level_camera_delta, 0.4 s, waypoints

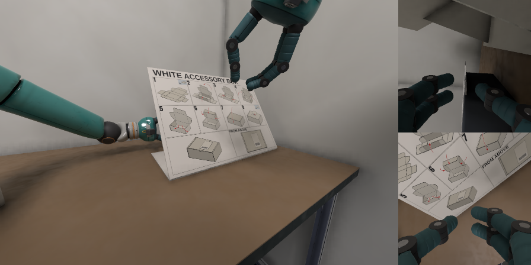R 88 -50 271, -30 84 46, 94 34 -1, 16, tips 0 -17 145, 12 16 146, -12 16 146. L -86 91 528, 88 0 48, 0 100 -1, 26, tips 0 22 146, 12 -21 147, -12 -21 146. Base. Head 0 12. Camera 967, 0 21 98, 100 0 0

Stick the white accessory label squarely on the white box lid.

R500500500500500500501t500500500i500500500m500500500 L531501520499499500499t500500500i500500500m500500501 B500500500 E499501
